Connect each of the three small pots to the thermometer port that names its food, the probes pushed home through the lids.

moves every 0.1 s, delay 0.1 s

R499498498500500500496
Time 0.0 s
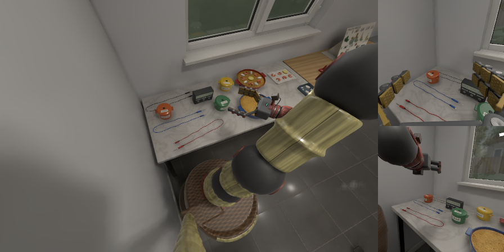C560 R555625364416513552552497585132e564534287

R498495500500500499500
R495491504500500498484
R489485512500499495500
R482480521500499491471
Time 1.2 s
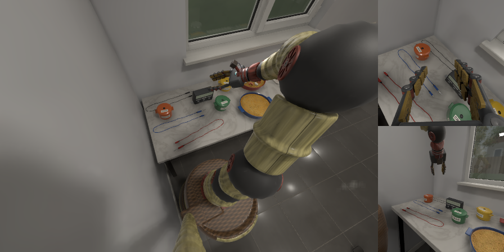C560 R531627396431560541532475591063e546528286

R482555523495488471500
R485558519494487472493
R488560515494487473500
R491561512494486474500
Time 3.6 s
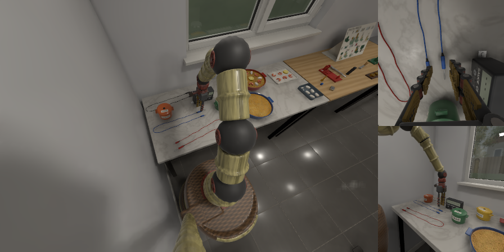C560 R520701411500600500467500594039e529556338

R498511500500498500500
R496521500500497500500
R495526501501496500500
R496526501501497500500
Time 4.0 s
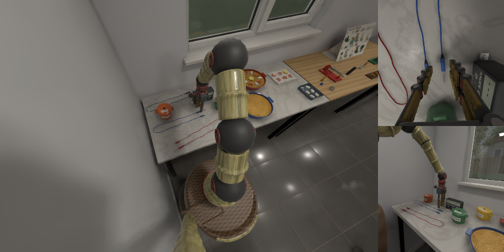C560 R519706411500600500465500594039e528559341

R498520500501498500500
R499513499
R500506498
R500501499
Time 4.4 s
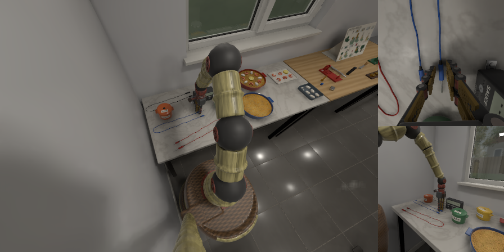C560 R518716412500600500462500592024e527565345

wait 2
R500500499500500500490
R500500499500500500490
R500500499500500500490
hold
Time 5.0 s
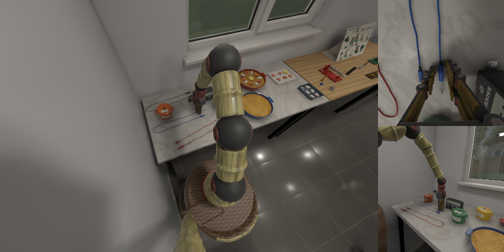C560 R518716412500600500462500592024e527565346

hold
R500500498500500500477
hold
hold
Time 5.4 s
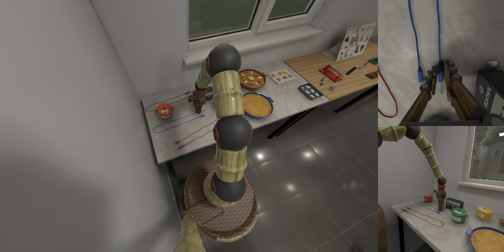C560 R518716412500600500461500592014e527565346

hold
hold
R500499499
hold
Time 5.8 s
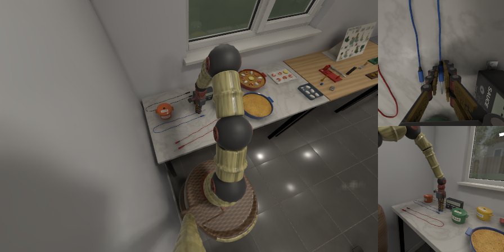C560 R518716412500600500462500592011e527565346

hold
hold
hold
R500495499
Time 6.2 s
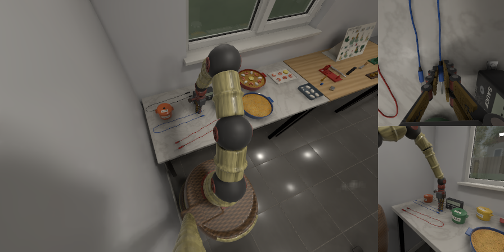C560 R518716412500600500462500592010e527565346

R500489499
R500478499
R500471499
R500467499
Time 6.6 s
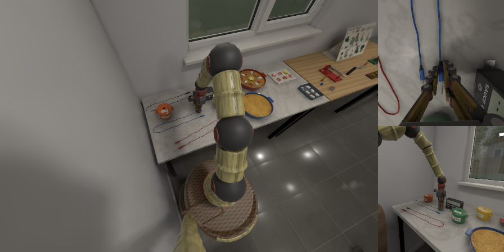C560 R518713411500600500461500592010e527563343

R500469499
R500475500
R500483500
R500492499
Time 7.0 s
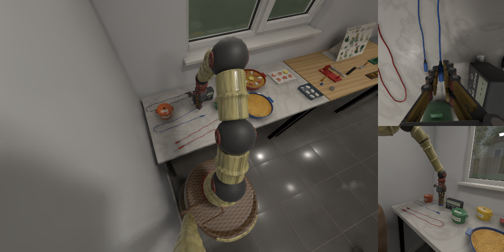C560 R518701412500600501461499592010e528556338

hold
hold
hold
R497492498501501502500
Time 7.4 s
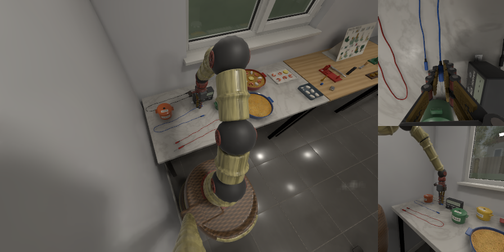C560 R518699412500600500461500592010e528556337

R493485498503503504500
R485475497506507510500
R477469496508511516500
R471465496510515521500
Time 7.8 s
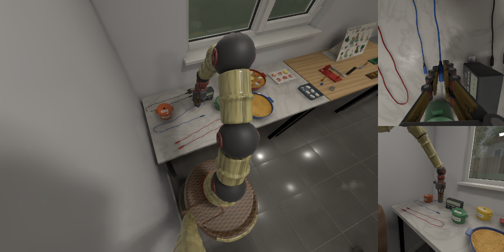C560 R513693411491599506468491594010e529552333

R467467496511517525500
R467473496511516526500
R468479496509515526500
R467484497507514528500
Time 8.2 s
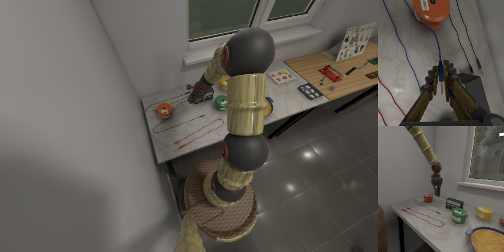C560 R502682410465591523493473596010e532544321

R465486496507514529500
R463487496506514531500
R461487495506513534500
R458489495505511536500
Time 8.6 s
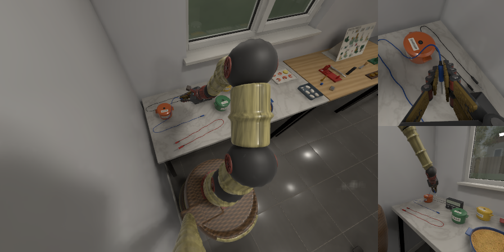C560 R485675409437565542528469591010e534547315

R456492495504510537500
R453496495503508537500
R452501494503506536500
R456505493502504530500
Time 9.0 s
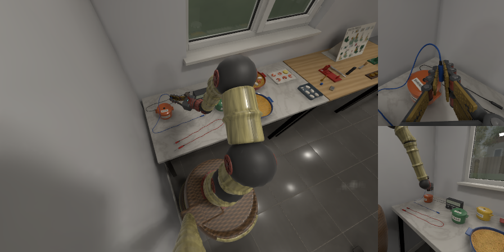C560 R466673408420526554552485584010e530559322

R463509493502503523500
R474508494501501515500
R485507495501500508500
R494503497
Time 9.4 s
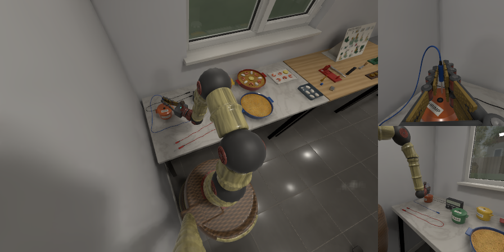C560 R453677405418502557557500582010e521576332

hold
hold
hold
R501499500
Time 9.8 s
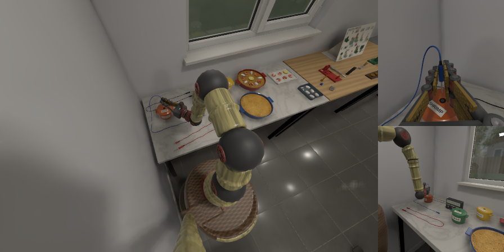C560 R452678405418500557557500582010e519578333

hold
hold
R502498500
hold
hold
